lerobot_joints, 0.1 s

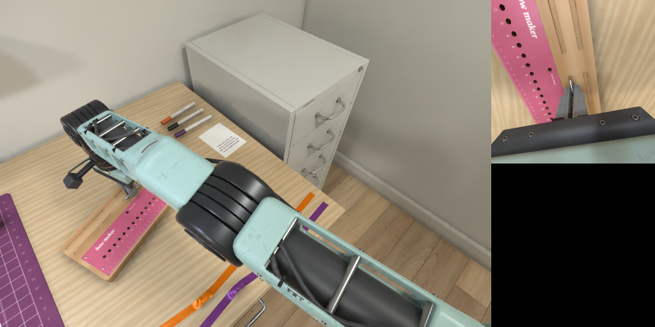R joints -14 79 -12 24 13 76 78, 929 27 783, 1 1 -100, 93 35 1, 5. Torso joints 590. Camera 452 60 1352, 47 -42 -78, -67 -74 -1
{"j1.pos": -14.1, "j2.pos": 79.0, "j3.pos": -12.3, "j4.pos": 24.3, "j5.pos": 12.6, "j6.pos": 76.4, "j7.pos": 78.1, "grip.pos": 4, "t1.pos": 590.1}

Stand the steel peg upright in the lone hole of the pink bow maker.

{"j1.pos": -14.0, "j2.pos": 79.4, "j3.pos": -12.3, "j4.pos": 23.6, "j5.pos": 12.7, "j6.pos": 76.6, "j7.pos": 78.2, "grip.pos": 0, "t1.pos": 590.0}
